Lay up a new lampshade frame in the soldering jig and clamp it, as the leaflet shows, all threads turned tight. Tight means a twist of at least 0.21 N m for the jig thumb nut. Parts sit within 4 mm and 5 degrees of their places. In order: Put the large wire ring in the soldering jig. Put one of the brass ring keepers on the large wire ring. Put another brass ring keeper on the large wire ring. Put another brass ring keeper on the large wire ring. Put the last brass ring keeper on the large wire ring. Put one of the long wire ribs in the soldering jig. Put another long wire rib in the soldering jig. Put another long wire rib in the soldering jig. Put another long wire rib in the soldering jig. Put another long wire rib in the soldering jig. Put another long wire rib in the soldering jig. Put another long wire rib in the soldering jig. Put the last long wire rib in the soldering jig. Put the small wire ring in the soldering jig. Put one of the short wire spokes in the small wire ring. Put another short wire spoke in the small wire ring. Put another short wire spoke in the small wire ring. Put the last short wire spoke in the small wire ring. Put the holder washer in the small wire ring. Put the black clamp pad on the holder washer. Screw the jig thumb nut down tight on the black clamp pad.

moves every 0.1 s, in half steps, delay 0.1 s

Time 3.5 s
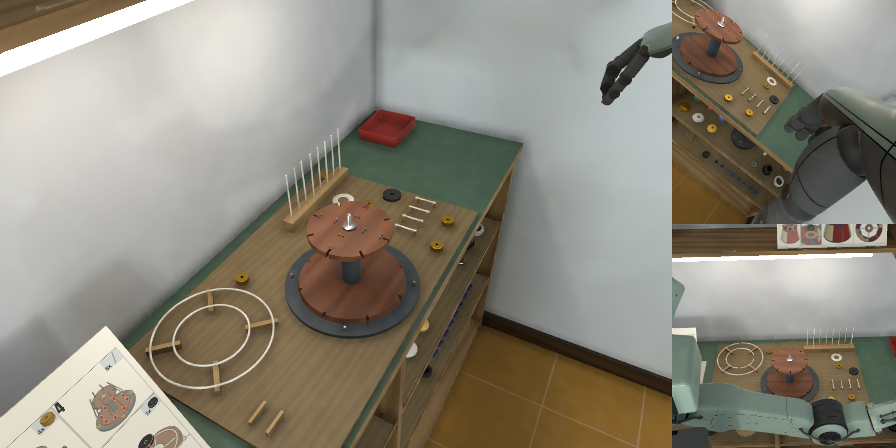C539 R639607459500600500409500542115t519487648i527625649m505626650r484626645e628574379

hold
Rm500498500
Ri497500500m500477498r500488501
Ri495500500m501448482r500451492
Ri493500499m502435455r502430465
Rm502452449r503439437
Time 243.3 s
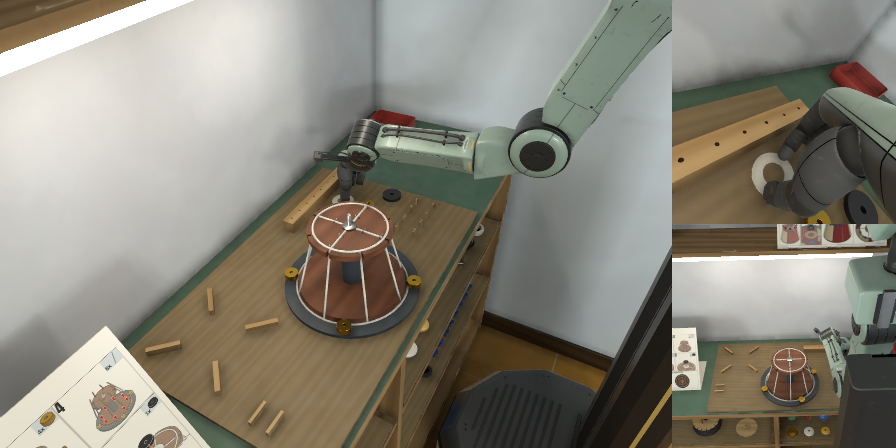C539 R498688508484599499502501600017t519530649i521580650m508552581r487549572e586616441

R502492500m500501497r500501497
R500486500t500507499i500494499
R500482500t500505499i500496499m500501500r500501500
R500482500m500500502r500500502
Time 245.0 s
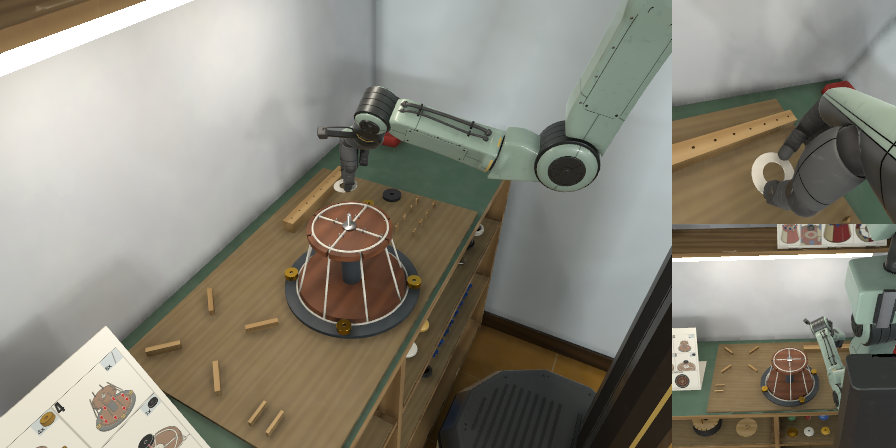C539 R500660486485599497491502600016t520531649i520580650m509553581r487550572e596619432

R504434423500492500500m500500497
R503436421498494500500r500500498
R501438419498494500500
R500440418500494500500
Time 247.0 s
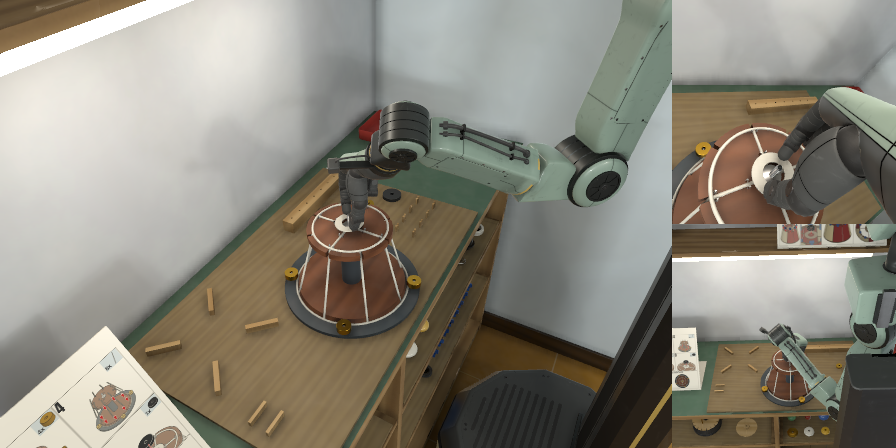C539 R501646434484599495476501597016t520531649i520580650m509553578r487550570e601620424

R504504499503500512500
R504506499502500508500
R500506500
R498508500
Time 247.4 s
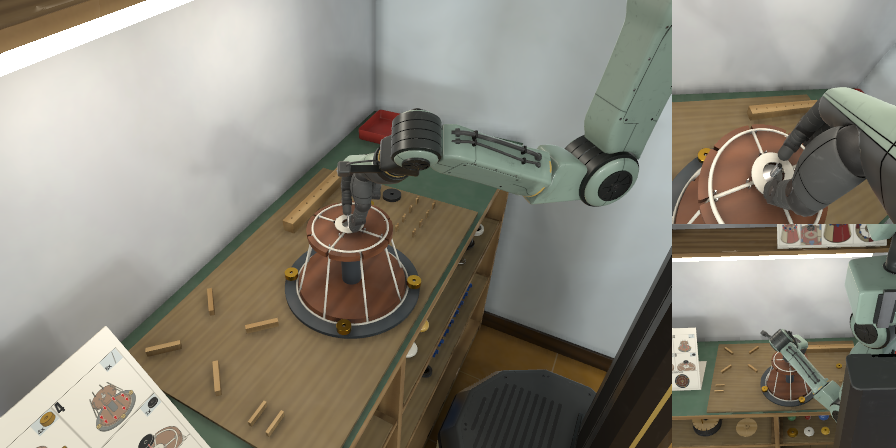C539 R502647434478598497476498597016t520531649i520580650m509553578r487550570e605620424

hold
hold
hold
Rt501505499i501495499
Rt500497499i500503499m500500502r500499504
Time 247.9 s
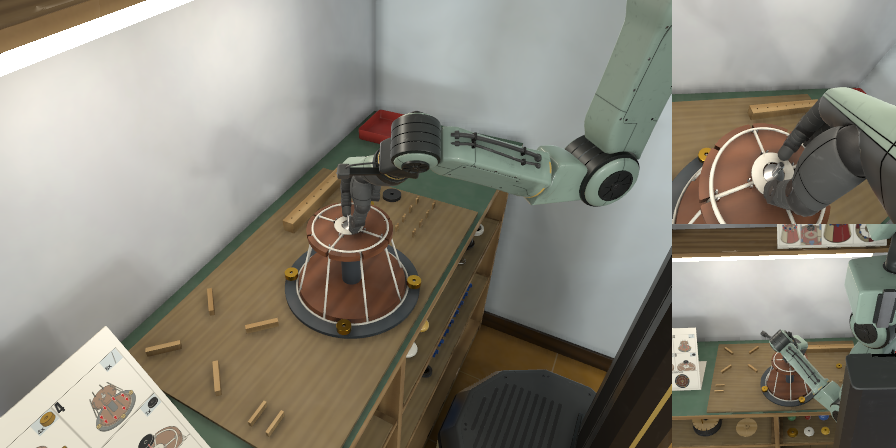C539 R501647434478598497476498597016t519531649i520580650m509553578r487550570e605620424

Rt500489500i499512500m499500509r500499507
Rt500486500i499516500m499499507
Rt500487500m499500508r500499507
Rt500493500m500500503
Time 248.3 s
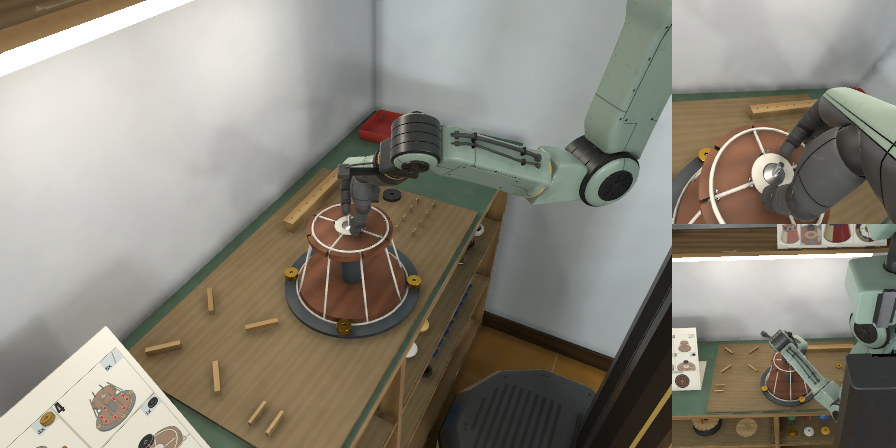C539 R501647434478598497476498597033t520520649i520593650m508552586r487549576e605620424

Rt500498500m500500503
hold
Rm500500501
hold
R500488500
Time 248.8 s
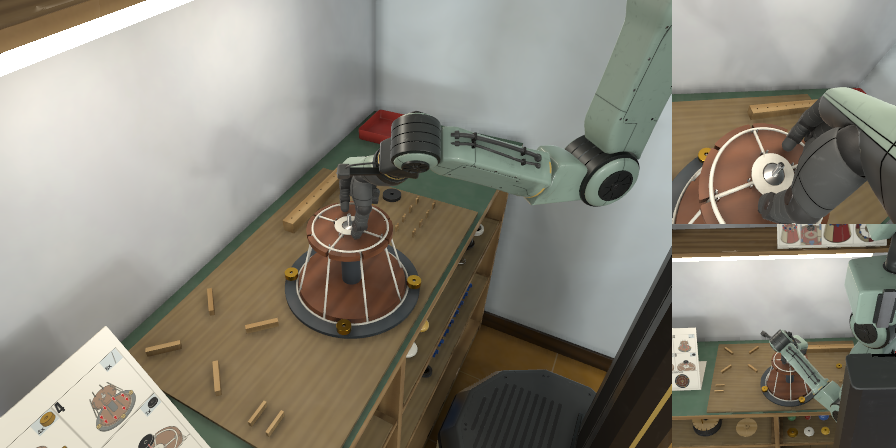C539 R501647434478598497476498597039t520516649i520596650m508552589r487548580e605620424

R500472500
R507462511500496500500
R520462530500488498500
R531474552499478496500
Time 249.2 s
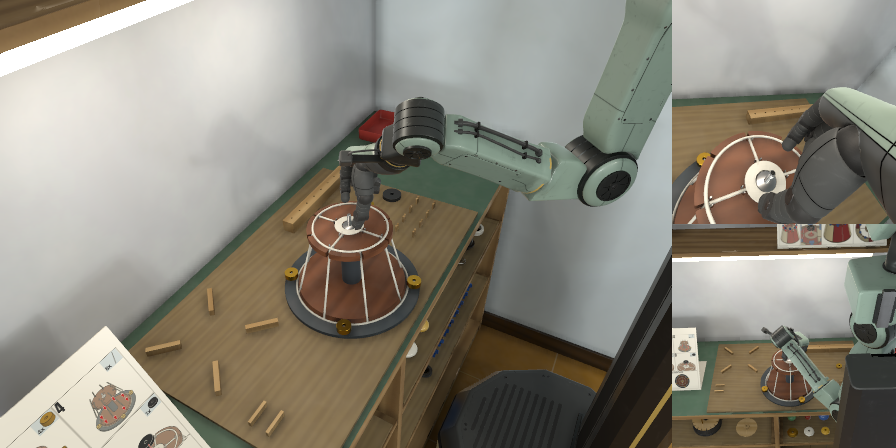C539 R503640437479598496472498596039t520516649i520596650m508552589r487548580e605621425

R540496570501472496500
R543510580501470496500
R538518577501470498500
R532522572503470497500
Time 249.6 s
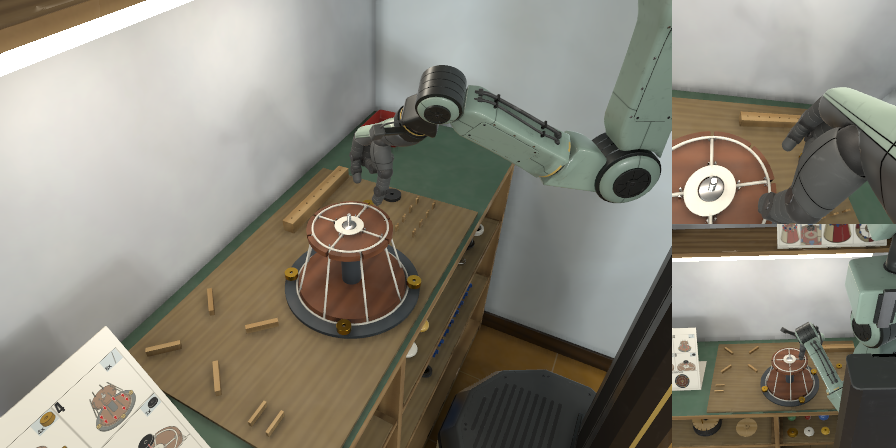C539 R512641453484598491451500587039t520516649i520596650m508552589r487548580e618621426

R529528569503472497500
R526532570503474497500
R524536570504472499500
R522540571504472499500
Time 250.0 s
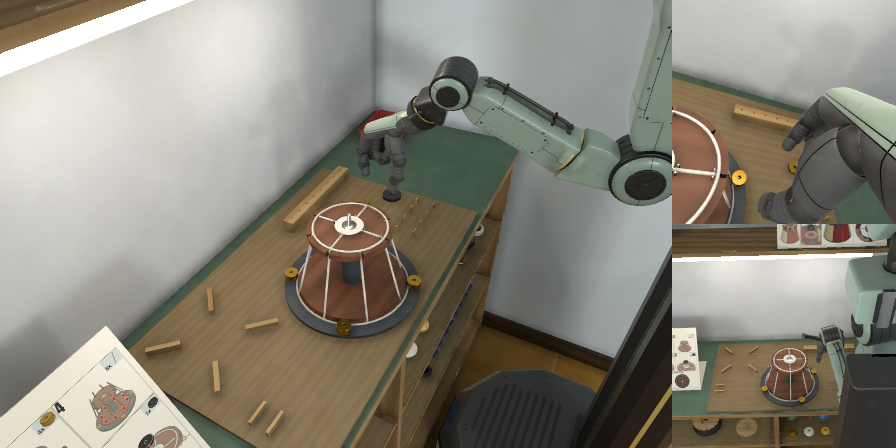C539 R518648468488599490433499574039t520516649i520596650m508552589r487548580e623621423

R520544573503472497500
R519550576503468497500
R518556580504466499500
R516558582504466499500
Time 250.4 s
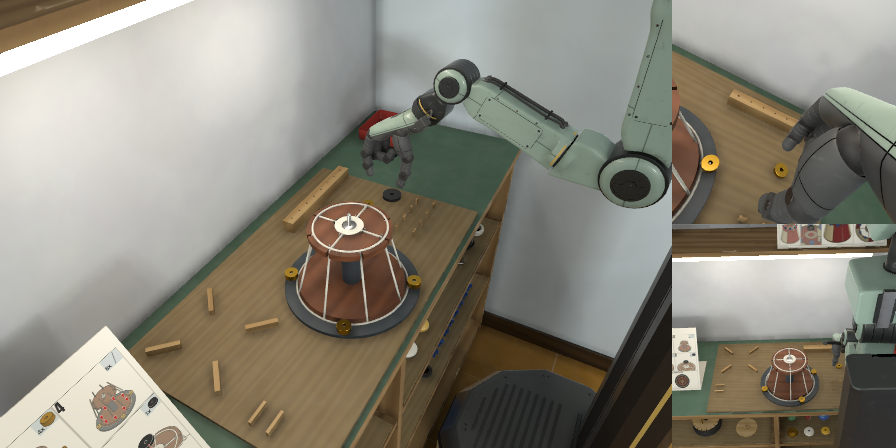C539 R522659485492599489417500556039t520516649i520596650m508552589r487548580e618621423

R518560582504466499500
R518562580504464499500
R517562578505464497500
R515558568505468497500
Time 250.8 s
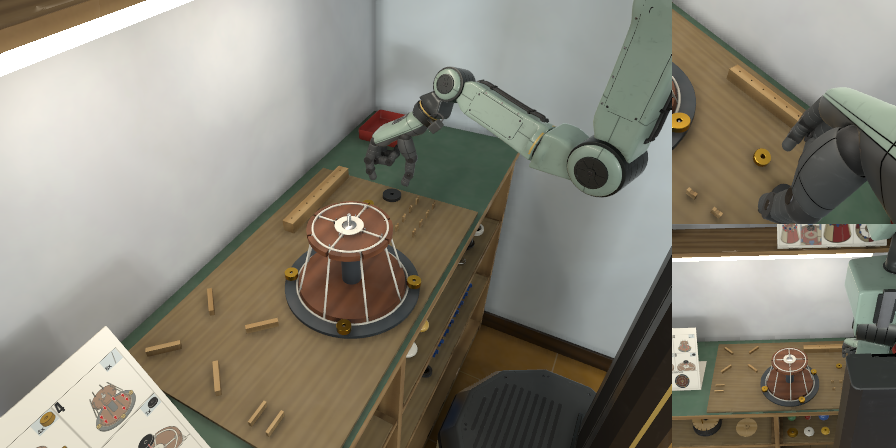C539 R526672502496599490405500531039t520516649i520596650m508552589r487548580e609621434

R515552552504474499500
R512546530504484499500
R505542511
R500528502
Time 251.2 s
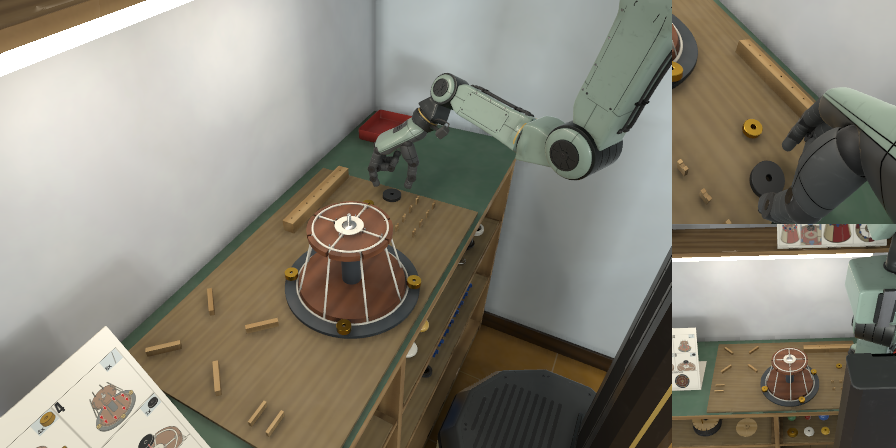C539 R529683510498600491402500519039t520516649i520596650m508552589r487548580e605619442

R500510498
hold
R500500500500500500500
hold
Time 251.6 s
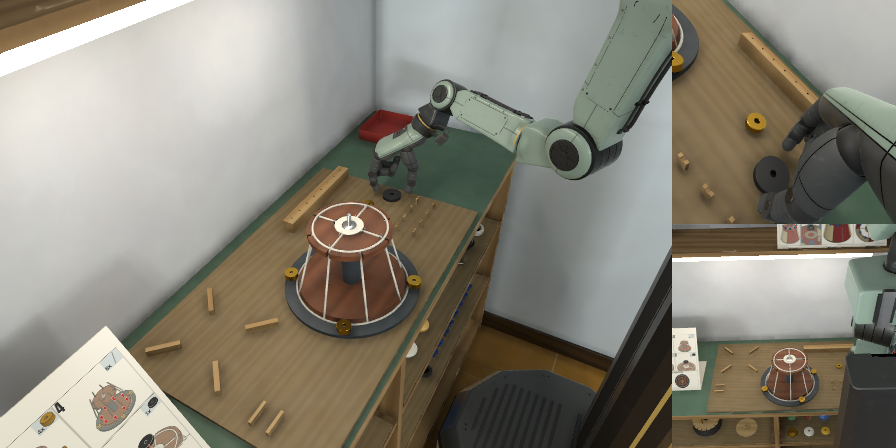C539 R529685510498600491402500519039t520516649i520596650m508552589r487548580e605619441

hold
R500506500
R500518500500500498500
R500520500
